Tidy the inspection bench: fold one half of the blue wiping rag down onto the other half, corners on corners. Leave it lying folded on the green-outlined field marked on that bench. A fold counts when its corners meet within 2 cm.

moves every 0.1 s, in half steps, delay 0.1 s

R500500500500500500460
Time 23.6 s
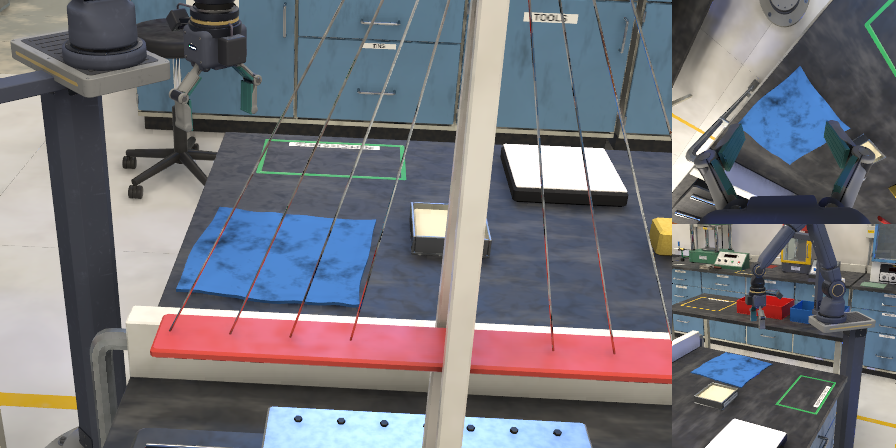C528 R465620554500600500575500566096e432510596

R497512479500502500460
R496528446500504500460
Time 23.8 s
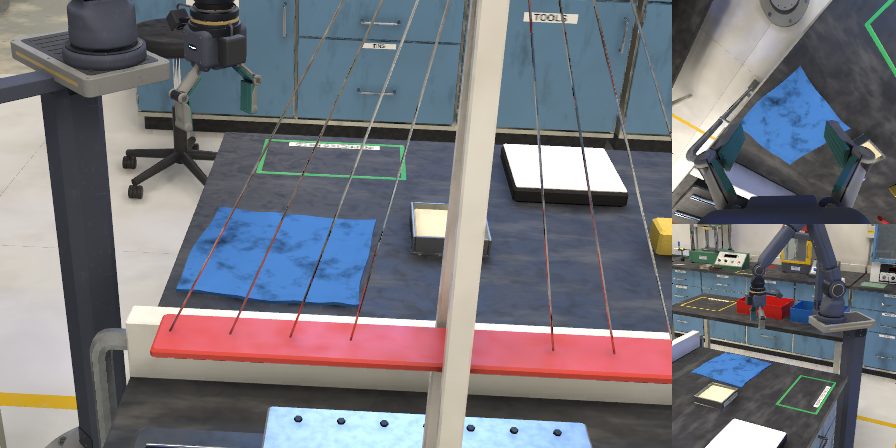C528 R465621552500600500575500566096e433511594

R495542426500504500500
R495550420500504500460
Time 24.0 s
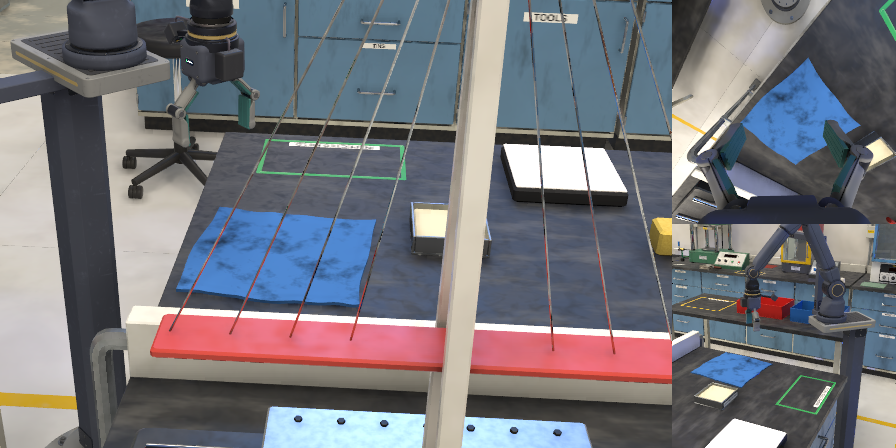C528 R464626544500600501576500565088e436515587

R493556421499506498460
R495562423497506500460
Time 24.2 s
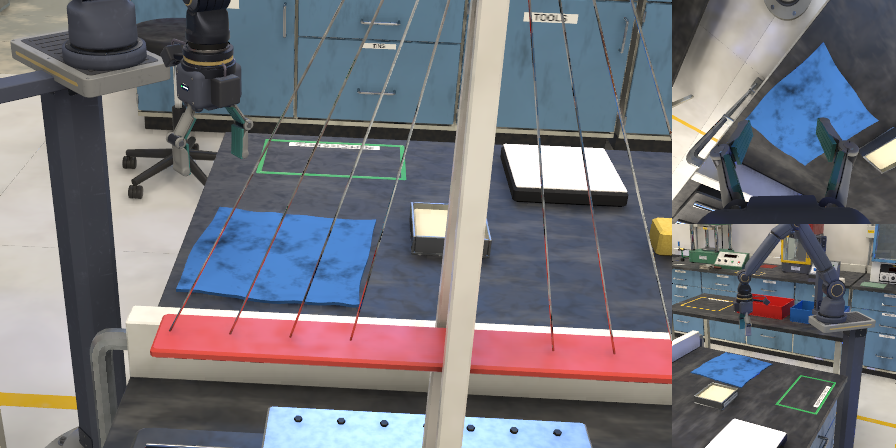C528 R463634533500600501578499562066e438520579

R496568430497506500500
R496570437
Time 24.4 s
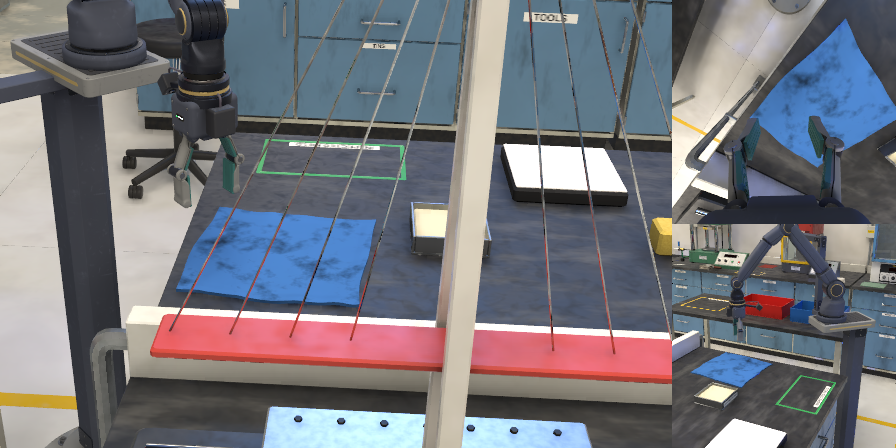C528 R463639528500600501579500561052e440526571

R496566446499504498500
R498558460
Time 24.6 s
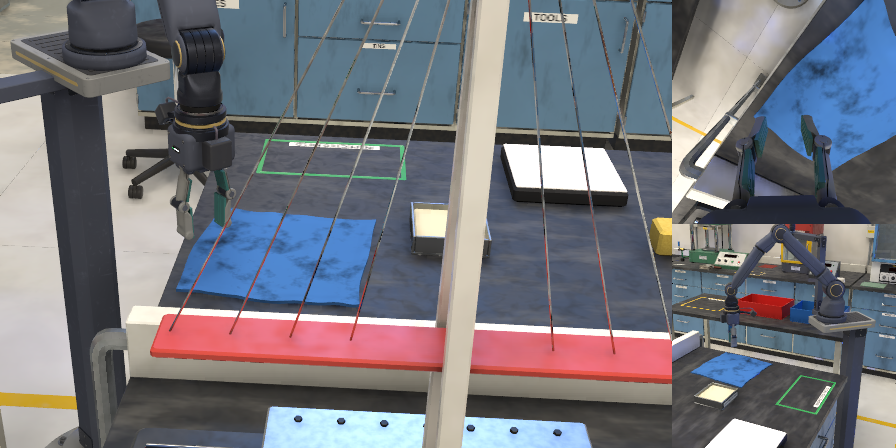C528 R462647521500600501580499560040e442533565

R499540474
R501516489
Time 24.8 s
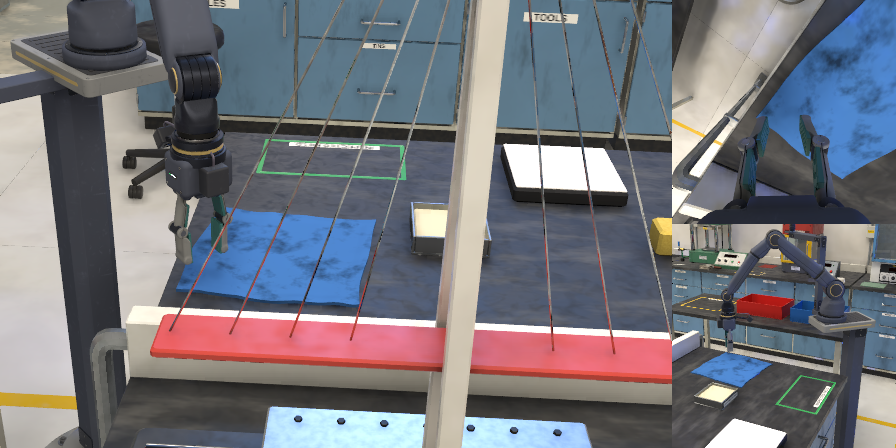C528 R462652518500600501580499560040e442537562

hold
hold
